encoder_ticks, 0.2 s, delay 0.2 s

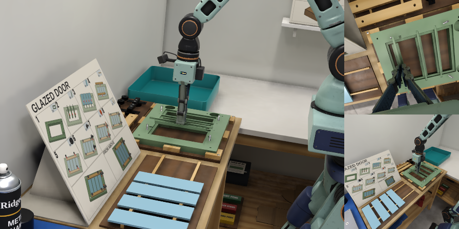R joints -1 29 2 114 -1 37 3, 473 22 925, 0 1 -100, 0 -100 -1, 5. Torso joints 393. Base. Camera 198 1592 1534, 18 -92 -35, -97 -22 9
2037,2382,2070,3343,2037,2466,2085,5,393,0,0,2048

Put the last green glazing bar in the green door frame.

2060,2416,2065,3341,2033,2433,2060,0,393,0,0,2048
